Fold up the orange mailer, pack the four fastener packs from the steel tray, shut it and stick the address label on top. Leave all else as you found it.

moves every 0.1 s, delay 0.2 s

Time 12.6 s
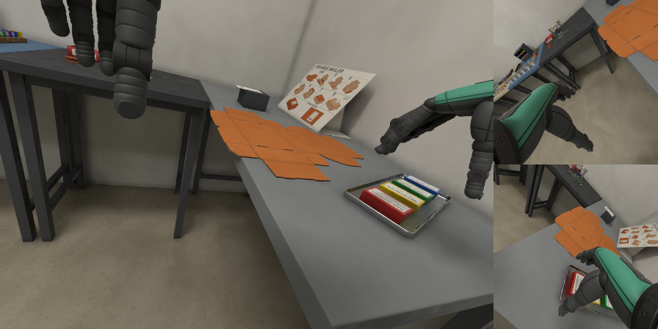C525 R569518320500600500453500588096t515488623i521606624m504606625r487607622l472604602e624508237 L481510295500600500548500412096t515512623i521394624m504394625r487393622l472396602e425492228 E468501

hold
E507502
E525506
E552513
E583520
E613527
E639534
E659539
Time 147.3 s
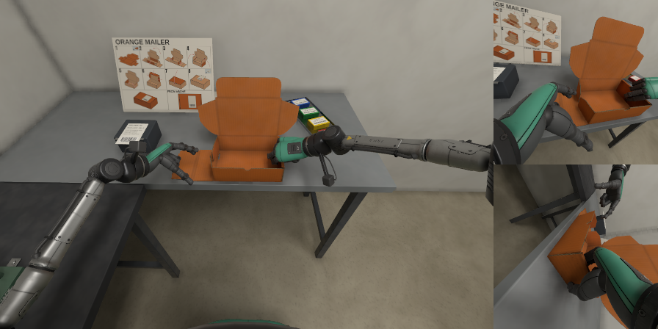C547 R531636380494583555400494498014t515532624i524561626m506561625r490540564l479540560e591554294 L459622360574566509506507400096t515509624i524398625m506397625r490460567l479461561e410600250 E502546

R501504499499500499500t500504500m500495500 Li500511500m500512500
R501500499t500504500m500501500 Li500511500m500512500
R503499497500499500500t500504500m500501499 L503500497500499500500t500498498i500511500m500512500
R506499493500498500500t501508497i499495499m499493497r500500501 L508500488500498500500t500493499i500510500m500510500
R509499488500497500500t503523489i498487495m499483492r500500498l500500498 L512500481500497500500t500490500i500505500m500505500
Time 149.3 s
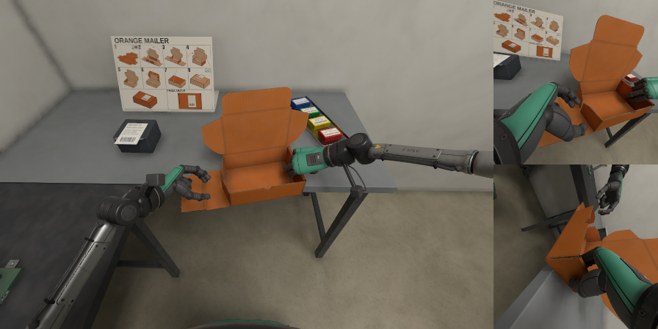C547 R540635366488584553401495486003t515538624i526556624m507557625r490542556l478541551e604552284 L472622340573566518517507402042t515481624i524425625m506425626r490460566l479461560e417604226 E502546

R500500500t504529486i498485494m501485492 L501499500
Rt504528486
hold
hold
R500497499t501515494i499492497m501492496
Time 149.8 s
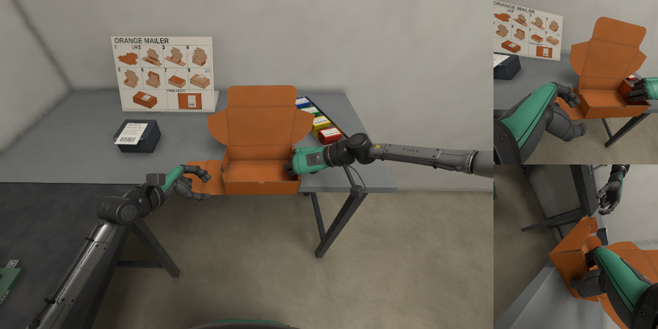C547 R540635366488584553401495486003t515539623i523559625m504557625r490544555l478542550e604551284 L472622340573566518517507402042t515481624i524425625m506425626r490460566l479461560e417604226 E502546

R500495499t499500500i499500500m499500500
Rt500499500i500501500m499501500
R500497500499500499500t500499500i500502500m499501500
R500495500t500499500i500502500m500502500
R499489501t500498500i500502500m500502500
R499483502497502499500t500490500i500508500m501509499r500498504l501498502
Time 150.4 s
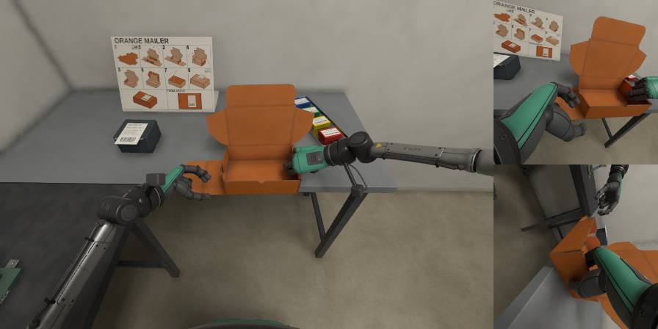C547 R541634366489584553401495486008t515537624i523561625m504559626r490544555l478542550e604550284 L472622340573566518517507402042t515481624i524425625m506425626r490460566l479461560e417604226 E502546

R497478503493504498500t500484500i500513500m501513499r500499503l501498505
R496473506489506497500t500481500i500518500m502517499r500498506
R494472509485508496500t500481500i500519500m502517500r500499503l501499506
R490475510483509495500t500484500i501515500m501515500r501497504
R484481509481508496500i501508500r500498504l500499504
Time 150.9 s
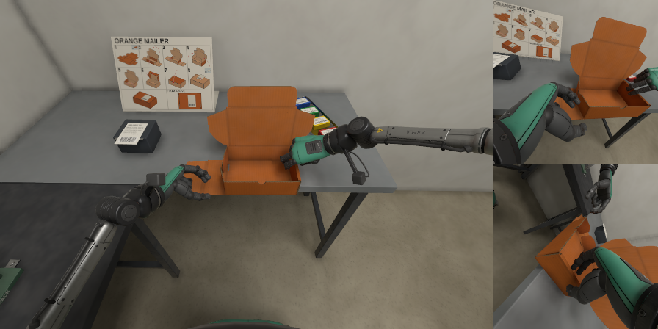C547 R539626367493589546400496491036t515522624i523574625m505572625r490542559l478540554e603542287 L472622340573566518517507402042t515481624i524425625m506425626r490460566l479461560e417604226 E502546

R475492506480507498500i500501500m500505500r500499503l500500502
R469501505481505499500i500499500r500500502
R468514503483503500500
R473523503486503500500r500501501
R483533501491502500500r500501501
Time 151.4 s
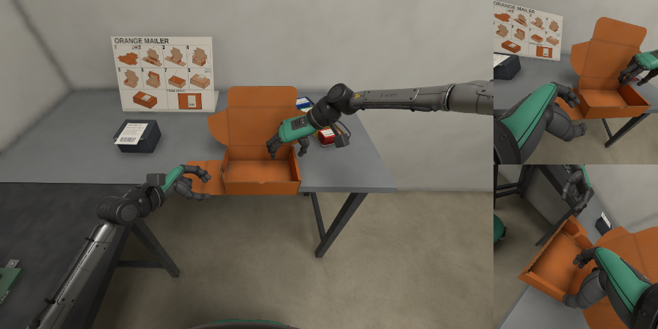C547 R530619369500599515400500503066t515506624i524587625m506587625r490539565l478539559e587535297 L472622340573566518517507402042t515481624i524425625m506425626r490460566l479461560e417604226 E502546

R493538500
R500538499
R501532500
R500522500
R500514500
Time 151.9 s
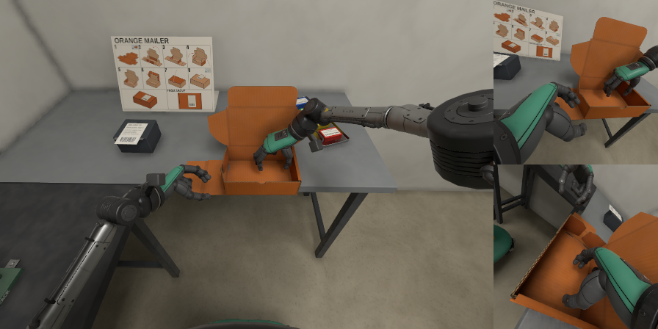C547 R522633369500600501400500506066t515506624i524587625m506587625r490540566l479539559e572549301 L472622340573566518517507402042t515481624i524425625m506425626r490460566l479461560e417604226 E502546

R499510500
R500512499500500500500
R501513499
Rm501502501
Ri499503501
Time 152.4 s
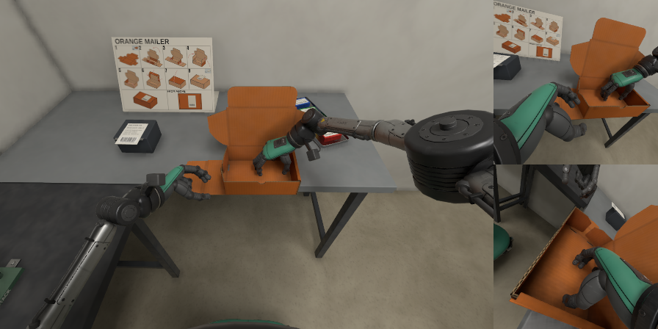C547 R522640370498600502400498506065t515506624i524586625m506586625r490540566l479539559e568555302 L472622340573566518517507402042t515481624i524425625m506425626r490460566l479461560e417604227 E502546

hold
Rt501501501
Ri499504500m500503501 L498503512499502501500
L495508529497505502500
Ri499504500 L492512544496507503500
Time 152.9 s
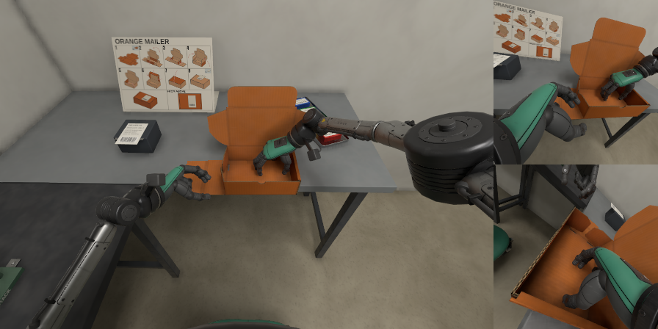C547 R522640370498600501400498506065t515506624i524586626m506587625r490540566l479539559e568555302 L472622340573566518517507402042t515481624i524425625m506425626r490460566l479461560e417604227 E502546

L491514550496508503500
Ri498505500 L492515549497507503500
L494515546499505504500
L499514535503500505500
L506513520509494506500
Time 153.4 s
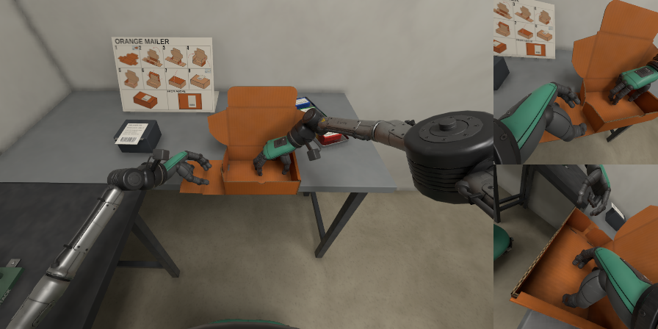C547 R522640370498600501400498506065t515506625i524586626m506587625r490540566l479539559e569555302 L469627358572570506506503400042t515481624i524425625m506425626r490460566l479461560e414602249 E502546

R501513499m500503501 L511512506514490506500
Ri499504499 L514511500516488506500
Rm500504501 L515510500515488506500
L518510501514488506500
Rt500501500i501501500 L522508501510491504500e538511483
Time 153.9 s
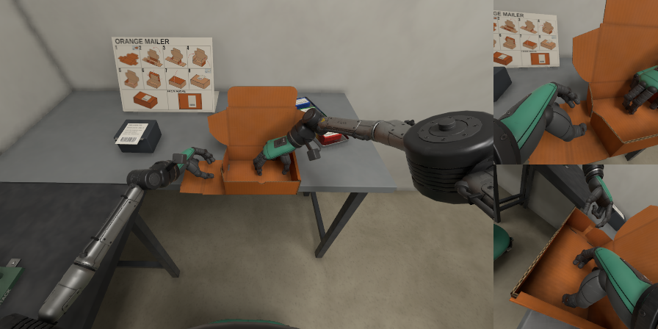C547 R522640370498600502400498506066t515506625i523588626m506587625r490540566l479539559e568555302 L472633367564573524514519403042t515481624i524425625m506425626r490460566l479461560e422605251 E502546

Ri501500500 L528506502505495502500e527506494
Rm499505502 L529503505e517502504
Ri501498501m499505502 L527503509500500500500e514500510
Rt500502500 L523503512e510499513
Ri501497501m499506502 L520503513e509498514
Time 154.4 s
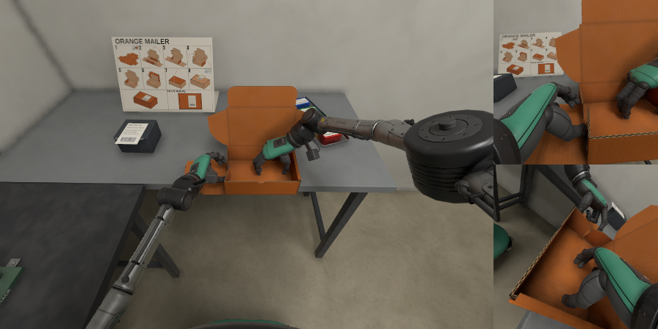C547 R522640370499600502400499506068t515506624i523591625m507586625r490540566l479539559e568554302 L483636368555572542524534409042t515481624i523425625m506425626r490460566l479461560e437610245 E502546

L516502513i500499500
Ri502496500 L511502514
Ri502495500m498506502 Li501499500
Rm498507502 L500501503t500501500
Ri501495500 L492500493
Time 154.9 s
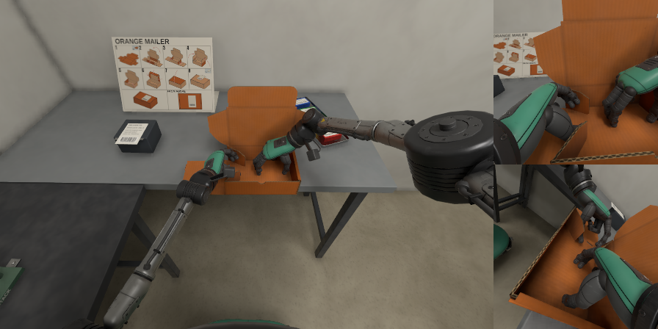C547 R522640370498600502400498506068t515506624i523590625m507586625r490540566l479539559e569555302 L492637373555572541524534409042t515481624i523425625m506425626r490460566l479461560e442609251 E502546

Rt500503500 L485500483e477502484
Rm498508502 L476499479
Ri499496501 L467498482
Rt500503500 L462497487498502499500
L465498488494505498500e452487495
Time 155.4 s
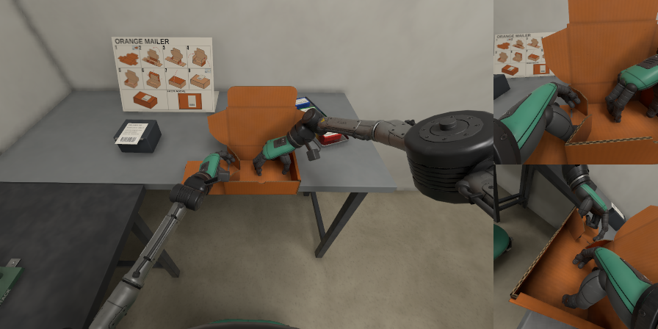C547 R522640370498600502400498506066t515506624i525588625m507586625r490540566l479539559e569555302 L487636368555572542524534409042t515482624i524425625m506425625r490460566l479461560e435609247 E502546

Rt500503500i499496500m498508502 L474499487490508496500i499500500e449481503
L485500486487510495500e450476511
L493501486485512495500e453473516
Rm499509502 L496501485485512494500e460472517
Rt501504501 L500501486486511494500
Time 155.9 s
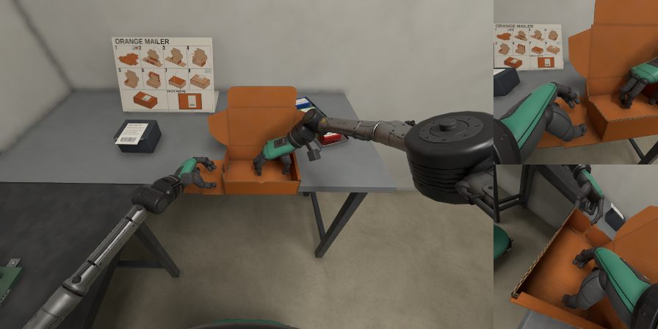C547 R522640370498600502400498506066t515506624i524588626m506586625r490540566l479539559e569555302 L473634359562574528517523404043t515482624i524424625m506425625r490460566l479461560e413602245 E502546

L508502488487510495500
L518503492491507497500
Rm499510501 L525503496
Ri499497500 L527502499
L526502499
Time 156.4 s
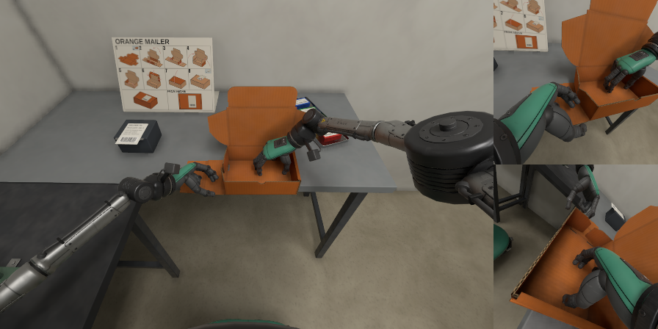C547 R522640370498600502400498506066t515506625i524587625m506587625r490540566l479539559e569555302 L474634351570571502501502400043t515482624i523424625m506425625r490460566l479461560e401593252 E502546

L523503498499500500500i501500500
Ri499497500 L520503497
L517502495
L514501494i500501500
Rt501504500m500506502 L508501498
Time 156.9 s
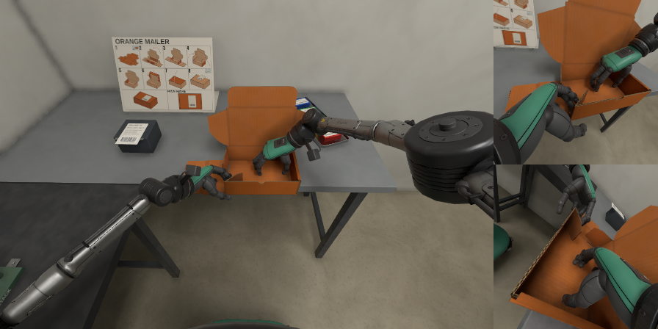C547 R522640370498600502400498506067t515506625i524587625m506589625r490540566l479539559e569555302 L487635349570571500500500400043t515482624i524424625m506425625r490460566l479461560e408598253 E502546

Ri499498500 L499501507
L488501516
Rm500505502 L479501522
Rm499504502 L470501519
Ri500499500 L460501510
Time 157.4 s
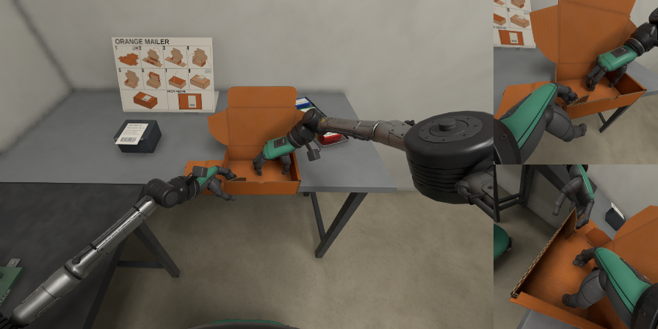C547 R522640370498600502400498506067t515506624i523586625m506590625r490540566l479539559e568555302 L489635349570571500500500400043t515482624i524424625m506425625r490460566l479461560e409599253 E502546

Rt500504500m499503502 L454502502
Ri500500501 L452502499
L462502500
Ri500501500m499502502 L479501501
Rm499502501
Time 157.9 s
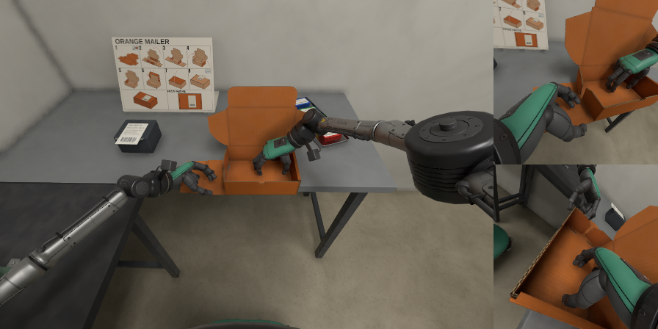C547 R522640370498600502400498506066t515506624i523585625m507589625r490540566l479539559e569555302 L470635353570571500500500400043t515482624i524425625m506425625r490460566l479461560e399591253 E502546

Ri500502500 L501502502
Rm499501501
Ri501502500
Rt499504500i501503500m499500501 Le509510495
Le520520490
